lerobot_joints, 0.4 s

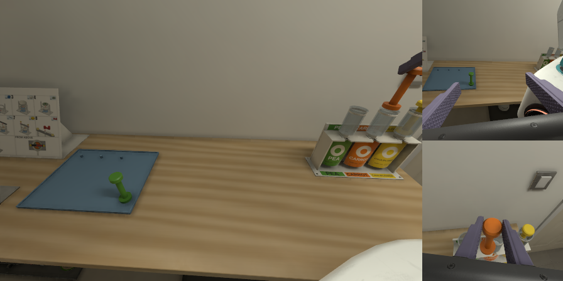R joints 129 107 -74 102 -123 97 22, 301 -739 1258, 54 -59 -60, -73 -68 0, 36. L joints 121 128 -36 130 -18 87 12, 150 273 1325, 68 -65 -34, -61 -76 25, 128. Torso joints 384. Base. Head -29 36. Camera 146 -43 1369, 71 -39 -59, -48 -87 0
{"right_j1.pos": 129.0, "right_j2.pos": 106.9, "right_j3.pos": -73.8, "right_j4.pos": 101.9, "right_j5.pos": -122.7, "right_j6.pos": 97.4, "right_j7.pos": 21.5, "right_grip.pos": 28, "left_j1.pos": 120.9, "left_j2.pos": 127.6, "left_j3.pos": -35.7, "left_j4.pos": 129.7, "left_j5.pos": -18.2, "left_j6.pos": 86.8, "left_j7.pos": 12.0, "left_grip.pos": 100, "t1.pos": 384.2, "forward.pos": 0.0, "left.pos": 0.0, "turn_left.pos": 0.0, "pan.pos": -29.0, "tilt.pos": 35.9}

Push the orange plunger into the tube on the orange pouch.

{"right_j1.pos": 127.1, "right_j2.pos": 107.1, "right_j3.pos": -72.4, "right_j4.pos": 95.9, "right_j5.pos": -125.4, "right_j6.pos": 94.5, "right_j7.pos": 18.6, "right_grip.pos": 20, "left_j1.pos": 120.9, "left_j2.pos": 127.6, "left_j3.pos": -35.7, "left_j4.pos": 129.7, "left_j5.pos": -18.2, "left_j6.pos": 86.8, "left_j7.pos": 12.0, "left_grip.pos": 100, "t1.pos": 384.2, "forward.pos": 0.0, "left.pos": 0.0, "turn_left.pos": 0.0, "pan.pos": -29.0, "tilt.pos": 35.9}
